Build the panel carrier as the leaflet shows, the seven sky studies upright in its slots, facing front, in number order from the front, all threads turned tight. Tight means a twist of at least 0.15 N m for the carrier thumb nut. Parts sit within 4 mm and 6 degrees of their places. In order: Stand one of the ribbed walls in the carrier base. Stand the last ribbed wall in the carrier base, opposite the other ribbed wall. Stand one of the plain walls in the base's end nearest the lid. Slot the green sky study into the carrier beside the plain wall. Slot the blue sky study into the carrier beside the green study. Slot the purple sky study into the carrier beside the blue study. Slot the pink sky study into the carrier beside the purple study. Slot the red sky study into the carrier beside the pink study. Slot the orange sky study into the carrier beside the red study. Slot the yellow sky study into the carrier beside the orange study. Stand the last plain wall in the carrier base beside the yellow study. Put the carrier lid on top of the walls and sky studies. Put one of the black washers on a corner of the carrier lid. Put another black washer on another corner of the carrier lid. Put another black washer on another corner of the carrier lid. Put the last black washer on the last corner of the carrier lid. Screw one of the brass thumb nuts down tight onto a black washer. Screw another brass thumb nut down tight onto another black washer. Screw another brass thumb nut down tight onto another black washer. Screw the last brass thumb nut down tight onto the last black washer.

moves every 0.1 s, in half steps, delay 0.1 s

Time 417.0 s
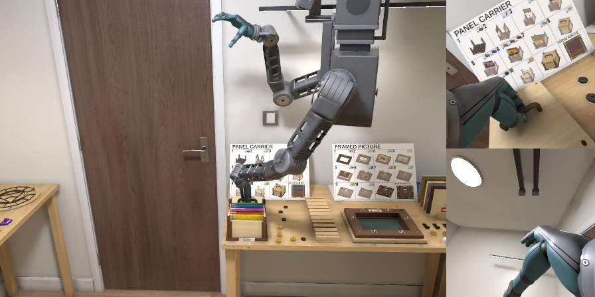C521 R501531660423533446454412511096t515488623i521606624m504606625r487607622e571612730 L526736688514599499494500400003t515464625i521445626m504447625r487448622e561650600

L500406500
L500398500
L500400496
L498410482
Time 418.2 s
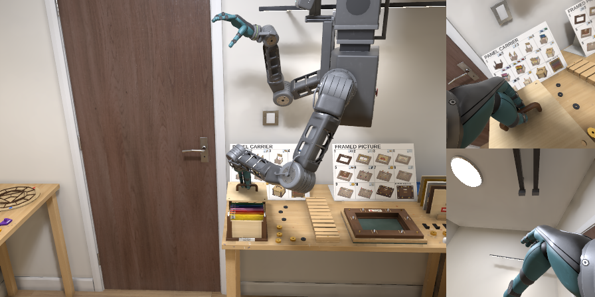C521 R501531660423533446454412511096t515488623i521606624m504606625r487607622e571612730 L524704657515599498491499400003t515464625i521446626m504447625r487448622e561650563

L496510440
L497510470
L499508490t499494498
hold
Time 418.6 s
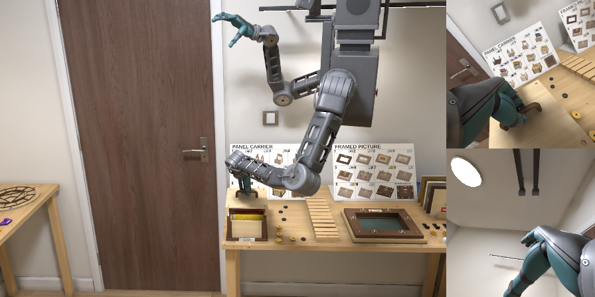C521 R501531660423533446454412511096t515488623i521606624m504606625r487607622e571612730 L523705646516599498491499400003t515464625i521446626m504447625r487448622e563647553

L500502500
L500500500500502500500
hold
hold
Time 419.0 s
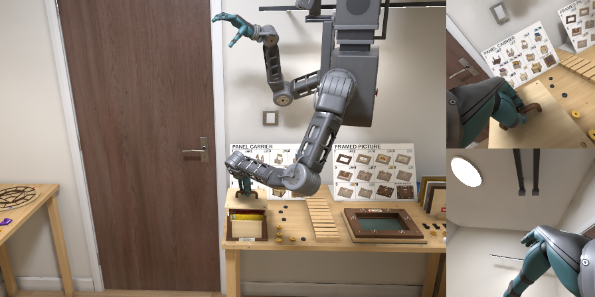C521 R501531660423533446454412511096t515488623i521606624m504606625r487607622e571612730 L523706646516599498491499400003t514464625i521446626m504447625r487448622e563647553

hold
L499502490500498498500
L498504480500496498500
L498506476500496498500
L498506480500498498500
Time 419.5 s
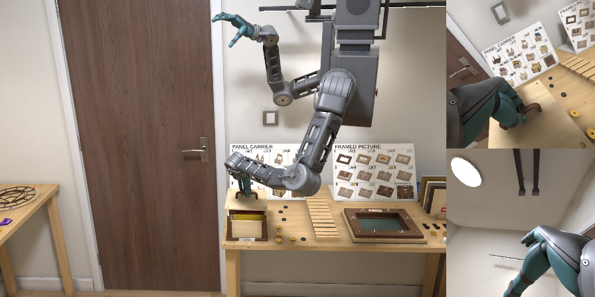C521 R501531660423533446454412511096t515488623i521606624m504606625r487607622e571612730 L523707644517599498492499400003t514464625i521446626m504447625r487448622e564647552

L499506488
L499506494
hold
hold
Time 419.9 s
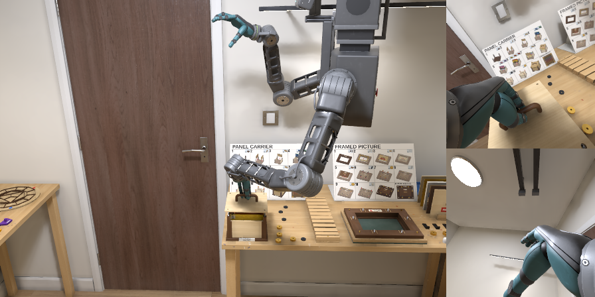C521 R501531660423533446454412511096t515488623i521606624m504606625r487607622e571612730 L523708641518598498493499400003t514464625i521446626m504447625r487448622e565647550

hold
L500498500502498498500t501494499i500504499
hold
L500502498502498500500
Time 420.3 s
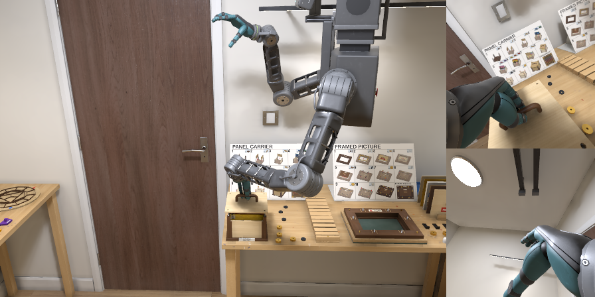C521 R501531660423533446454412511096t515488623i521606624m504606625r487607622e571612730 L523708641519598499493500400003t514464625i521445626m504447625r487448622e565647550

L500504500
L500506500
L500508500
L500510500
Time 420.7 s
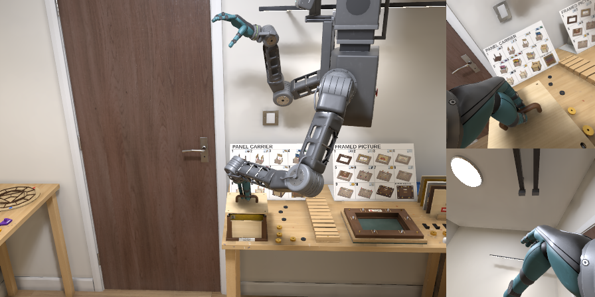C521 R501531660423533446454412511096t515488623i521606624m504606625r487607622e571612730 L523709641518598500494501400003t514464625i521445627m504447625r487448622e565647550

L500512500
L500508502
hold
hold
